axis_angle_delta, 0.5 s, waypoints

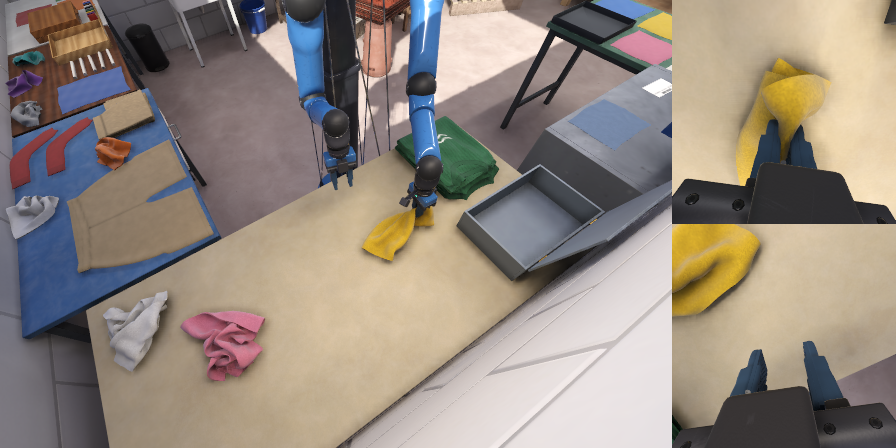R 335 -285 988, 20 -7 -98, -33 -94 0, 41. L 518 -88 872, 2 0 -100, 100 -9 2, 12. Base. Camera 894 -619 1792, -46 24 -85, 54 84 -6

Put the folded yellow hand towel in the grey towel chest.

right position: 0.0 0.0 0.0
left position: 0.0 4.3 -1.9; rotation: 0.00 0.91 0.41 1.5; gripper: 0.7
base: 0.0 0.0 0.0
